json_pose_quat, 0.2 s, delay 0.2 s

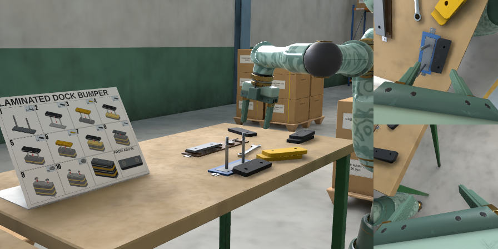R 408 -482 147, 44 37 -82, 64 -77 0, 110. L 295 439 159, 15 2 -99, -98 -15 -15, 73. Base. Camera -618 1566 403, 73 -66 -17, -67 -74 0
{"right": {"position": [0.408, -0.482, 0.147], "rotation": [0.103, -0.897, -0.325, -0.281], "gripper": 0.110}, "left": {"position": [0.295, 0.439, 0.159], "rotation": [0.057, -0.756, 0.650, -0.049], "gripper": 0.073}, "base": [0.000, 0.000, 0.000]}

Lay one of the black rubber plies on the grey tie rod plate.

{"right": {"position": [0.407, -0.482, 0.147]}, "left": {"position": [0.295, 0.439, 0.106]}}
